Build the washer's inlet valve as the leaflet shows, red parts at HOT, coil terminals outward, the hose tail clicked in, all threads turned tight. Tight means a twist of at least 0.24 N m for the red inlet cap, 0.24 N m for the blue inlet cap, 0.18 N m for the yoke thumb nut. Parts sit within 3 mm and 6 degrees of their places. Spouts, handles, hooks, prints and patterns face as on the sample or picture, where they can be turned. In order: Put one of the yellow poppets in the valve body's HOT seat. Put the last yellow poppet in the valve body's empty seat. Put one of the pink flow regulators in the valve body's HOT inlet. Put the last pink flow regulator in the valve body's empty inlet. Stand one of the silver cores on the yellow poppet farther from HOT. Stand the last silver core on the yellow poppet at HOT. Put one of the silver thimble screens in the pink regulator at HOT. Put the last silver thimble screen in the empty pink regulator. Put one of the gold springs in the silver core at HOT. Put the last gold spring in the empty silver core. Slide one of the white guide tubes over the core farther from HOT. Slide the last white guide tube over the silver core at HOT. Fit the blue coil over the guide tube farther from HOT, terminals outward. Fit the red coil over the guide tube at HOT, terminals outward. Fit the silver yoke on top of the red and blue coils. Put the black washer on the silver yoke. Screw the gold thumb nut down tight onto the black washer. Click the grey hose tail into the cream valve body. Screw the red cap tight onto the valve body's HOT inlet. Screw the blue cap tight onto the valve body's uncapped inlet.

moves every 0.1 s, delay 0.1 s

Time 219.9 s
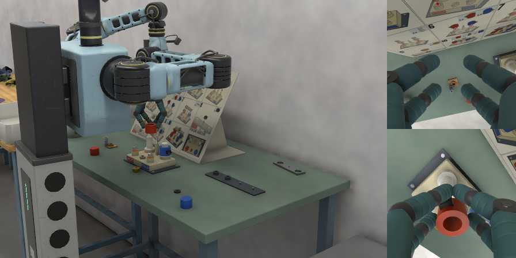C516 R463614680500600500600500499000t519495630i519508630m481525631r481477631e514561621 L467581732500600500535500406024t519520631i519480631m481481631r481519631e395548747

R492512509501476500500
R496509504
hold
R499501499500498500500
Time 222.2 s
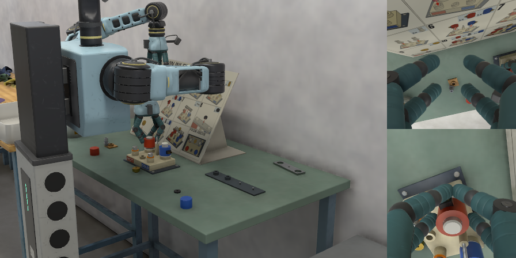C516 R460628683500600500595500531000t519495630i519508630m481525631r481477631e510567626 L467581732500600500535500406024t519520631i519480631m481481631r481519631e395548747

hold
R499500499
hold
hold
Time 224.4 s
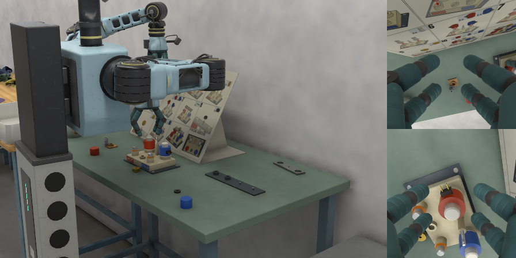C516 R460622683500600501595500531047t519469631i519531631m481531631r481469631e510564626 L467581732500600500535500406024t519520631i519480631m481481631r481519631e395548747

Rt500471500i500531500m500531500r500469500
Rt500474498i500527498m500527498r500473498
hold
hold
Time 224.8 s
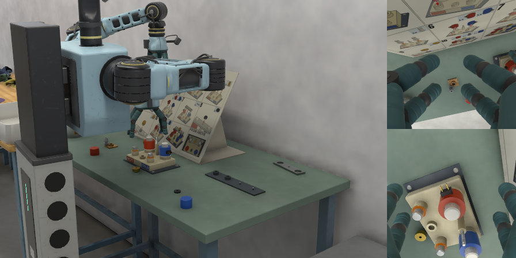C516 R460622683500600501595500531107t519438632i519561632m481560632r481440632e510564626 L467581732500600500535500406024t519520631i519480631m481481631r481519631e395548747

hold
Rm500502500r500498500
R501497498t500512500i500489500m500488500r500512500
R502492497
R510488493500499500500t500511500i500489500r500512500
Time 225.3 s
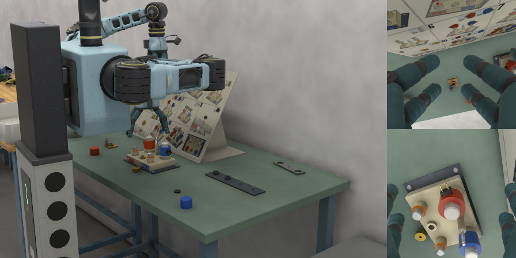C516 R460621683500600501595500531105t519440632i519561632m481561632r481439632e510564626 L467581732500600500535500406024t519520631i519480631m481481631r481519631e395548747

R521486486t500510499i500490499m500490499r500511499
R536487478500498500500t500511498i500490499m500489498r500511498
R549489470500497500500t500511494i500489496m500488494r500512493
R558493465500497500500t500514486i500489489m500487487r500514487
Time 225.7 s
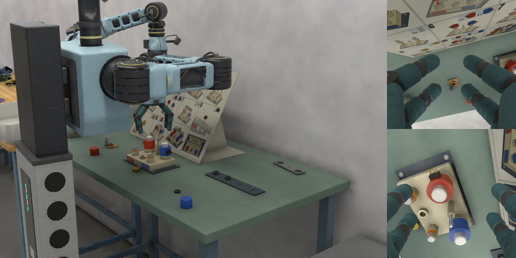C516 R465618680500600501595500532081t519452631i519550631m481549631r481452631e515562621 L466581732500600500535500406024t519520631i519480631m481481631r481519631e395548747

R562496462500497500500t500516483i500484484m500483483r500516483
R564498461499497500500t500513486i500485484m500486485r500513486
R565499461499496500500t500499500i500498499m500499499r500501499
R566500463t500502499i500494497m500495498r500505498
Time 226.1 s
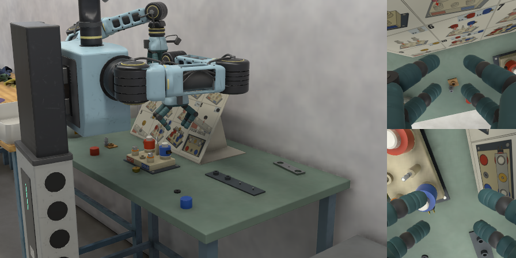C516 R487616668499600501593500536044t519471613i519531616m481529615r481470615e525561603 L467581732500600500535500406024t519520631i519480631m481481631r481519631e395548747

R567500465499497499500t500501499i500500499m500500499r500500499
R569500469499497499500t500506496i500495496m500494496r500505496
R571500473499496499500t500505496i500494496m500493496r500507496
R572500479t500505498i500492497m500492497r500508497
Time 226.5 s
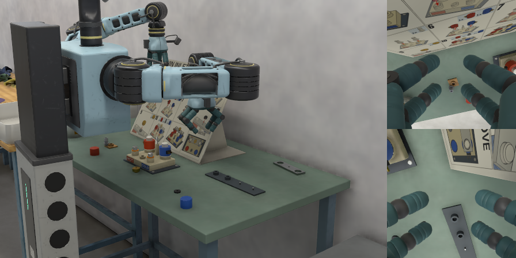C516 R505616658499600501592500539042t519472613i519530616m481528614r481471614e529562585 L467581732500600500535500406024t519520631i519480631m481481631r481519631e395548747

R573500484499497500500t500499500i500501499m500501499r500499499
R574499489500497499500t500498500i500502498
R575499493500496499500t500497500m500505500
R575500496500496499500r500498500
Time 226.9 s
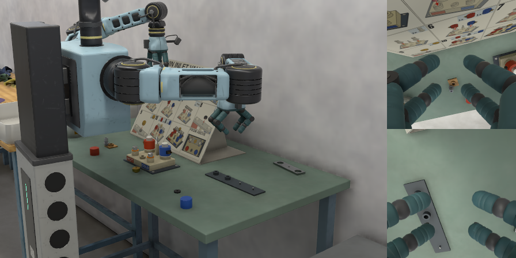C516 R531616652499600500591501542037t519473612i519527613m481526612r481474612e530562576 L467581732500600500535500406024t519520631i519480631m481481631r481519631e395548747

R575500498500496499500
R574504499500497499500
R573510500500497499500
R567523500500497499500
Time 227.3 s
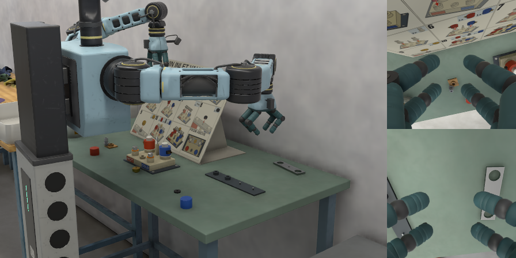C516 R555617652499600500589501546039t519473612i519528612m481528612r481473612e530562578 L467580732500600500535500406024t519520631i519480631m481481631r481519631e395548747

R558538499
R544548499500498498500
R528552499
R515546499
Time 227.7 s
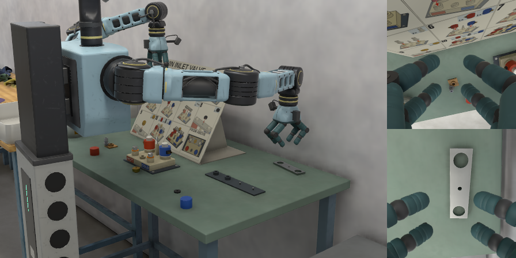C516 R573628651498600500588502548039t519473612i519528612m481528612r481473612e529566589 L467581732500600500535500406024t519520631i519480631m481481631r481519631e395548747

R506536499500499498500
R502524499
hold
hold
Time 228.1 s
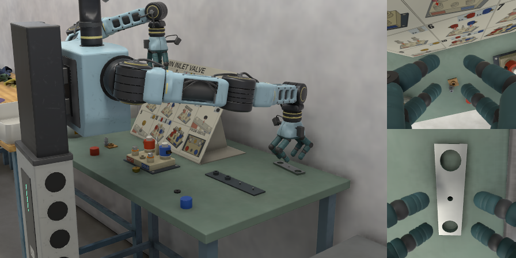C516 R576639651499600499587501549039t519473612i519528612m481528612r481473612e527571594 L467580732500600500535500406024t519520631i519480631m481481631r481519631e395548747

hold
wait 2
R498502499501501500500
R497506499501502500500
R497512499
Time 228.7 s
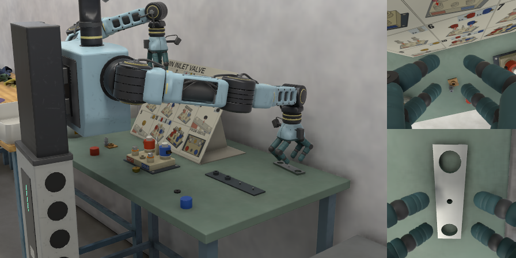C516 R576640651500600500587500549039t519473612i519528612m481528612r481473612e527572594 L467581732500600500535500406024t519520631i519480631m481481631r481519631e395548747

R498517498500502500500
R498517499
R499514499
hold
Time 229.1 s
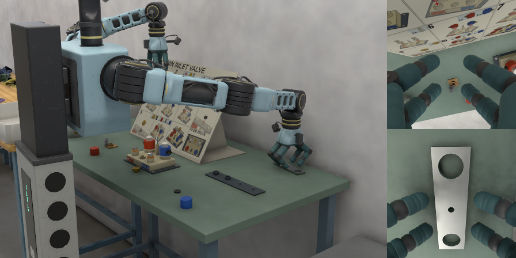C516 R576645651500600500588500547039t519473612i519528612m481528612r481473612e526574594 L467580732500600500535500406024t519520631i519480631m481481631r481519631e395548747

R499503499
hold
hold
R499502499t500503498i500497498m500497498r500502498
hold
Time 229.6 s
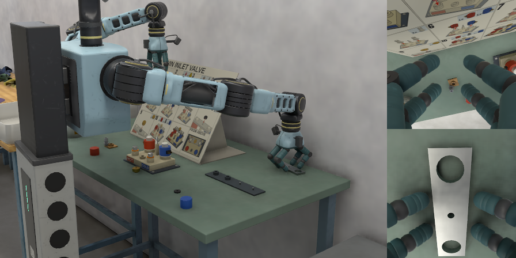C516 R576646651500600500588500547039t519473612i519527612m481528612r481473612e526575595 L467580732500600500535500406024t519520631i519480631m481481631r481519631e395548747

Rt500503498i500497498m500497498r500502498
Rt500503499i500497499m500497499r500503499
R499501499t500504499i500496499m500496499r500504499
Rt500505499i500496499m500496499
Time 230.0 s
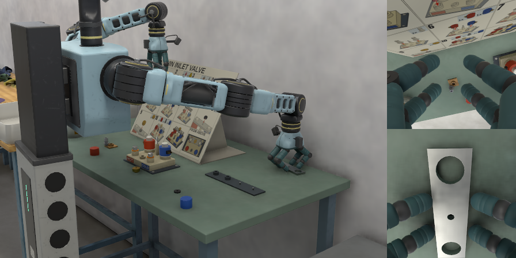C516 R576647651500600500588500547032t519476609i519524610m481524610r481476610e526575595 L467581732500600500535500406024t519520631i519480631m481481631r481519631e395548747

Rt500503500i500495500m500495500r500506500
Rt500502499i500496498m500496498r500504498
Rt500502498i500495497m500495497r500505497
Rm500496497r500504497
Ri500496498
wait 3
R499499498
R499497498
R499496498
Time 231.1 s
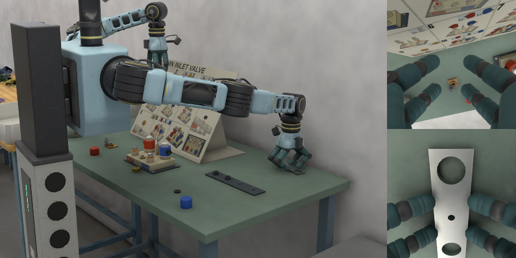C516 R576647651500600500588500547027t519479608i519522609m481521609r481478609e526575595 L467581732500600500535500406024t519520631i519480631m481481631r481519631e395548747

R499494499
R499490499m500497499
R498487499t500502500i500497499m500497499r500503499
R499483499t500503499i500496498m500496498r500504498
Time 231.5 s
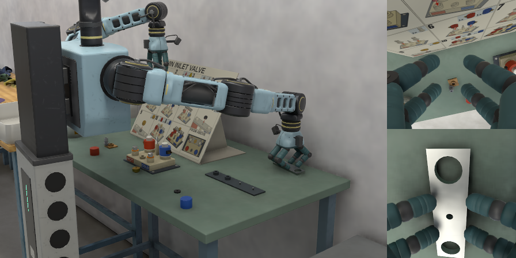C516 R576646651500600500588500547024t519480608i519520608m481520608r481480608e526575594 L467581732500600500535500406024t519520631i519480631m481481631r481519631e395548747

R499482499r500505498
R499485499t500504498i500495497m500495498
R499489499r500506497
R499493499t500504498i500494497m500494497
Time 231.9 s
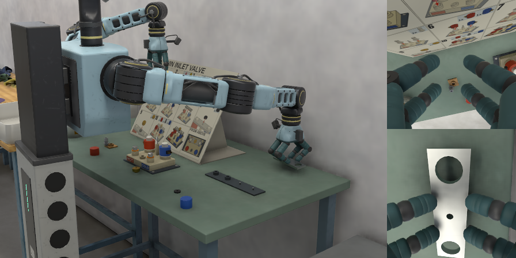C516 R576641651500600500588500547023t519480608i519520608m481519608r481480608e527572593 L467580732500600500535500406024t519520631i519480631m481481631r481519631e395548747

Rr500507496
Rt500505497i500493497m500494497r500508495
Rt500505497i500493496m500492496r500509495
Rt500505498i500494497m500493497r500506497
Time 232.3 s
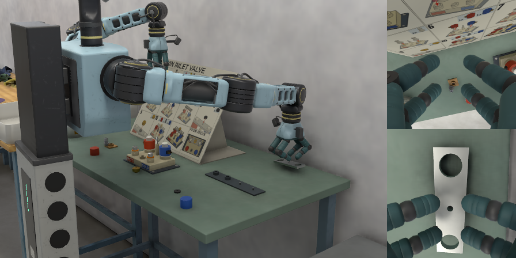C516 R576639651500600500588500547018t519483607i519516606m481517606r481483607e527572593 L467581732500600500535500406024t519520631i519480631m481481631r481519631e395548747

Rt500502503i500499504m500500504r500500505
Rt500502503i500499505m500499505r500500506
Rt500502503i500499505m500499505r500500505
Rt500504501i500497502m500497502r500503502
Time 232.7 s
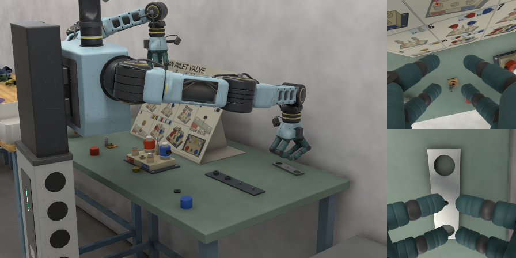C516 R576639651500600500588500547008t519487607i519511606m481511605r481489606e527572593 L467581732500600500535500406024t519520631i519480631m481481631r481519631e395548747

Rt500505500i500496501m500496501r500505501
Rt500493500i500509500m500509500r500492500
Rt500483503i500518503m500518503r500482503
Rt500483502
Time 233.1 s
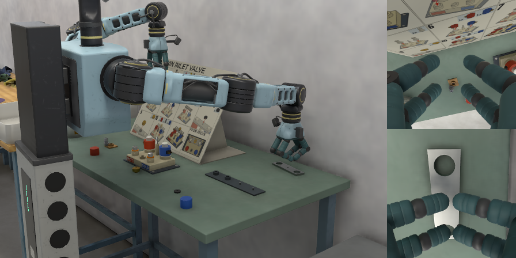C516 R576639651500600500588500547004t519490609i519510609m481510609r481491609e527572593 L467581732500600500535500406024t519520631i519480631m481481631r481519631e395548747

Rr500488502
hold
hold
hold
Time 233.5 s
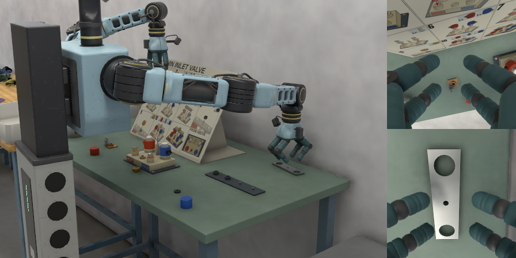C516 R576639651500600500588500547038t519473611i519527612m481527612r481473612e527572593 L467581732500600500535500406024t519520631i519480631m481481631r481519631e395548747

R500499499
R500500499
hold
R500501499
R500501499
R499501499
